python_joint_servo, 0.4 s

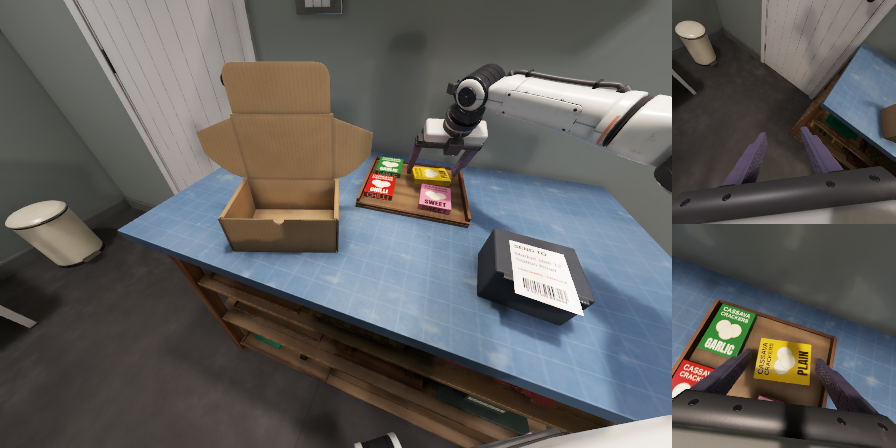R joints 105 48 -104 68 82 -70 42, 671 -420 41, 45 -16 -88, -34 -94 0, 116. L joints 27 102 0 75 111 -89 2, 424 603 205, 55 -14 -82, 17 -94 28, 62. Torso joints 196. Base. Head -13 41. Camera 152 -18 352, 73 -16 -66, -22 -98 0
right.servo_j([1.840, 0.834, -1.810, 1.187, 1.425, -1.225, 0.739])
right.gripper.move(0.116)
left.servo_j([0.472, 1.784, 0.007, 1.305, 1.944, -1.550, 0.041])
left.gripper.move(0.062)
torso.move(0.196)
base.move(0.000, 0.000, 0.000)
head.move(-0.219, 0.721)

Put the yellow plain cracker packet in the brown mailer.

right.servo_j([1.816, 0.844, -1.812, 1.202, 1.409, -1.200, 0.755])
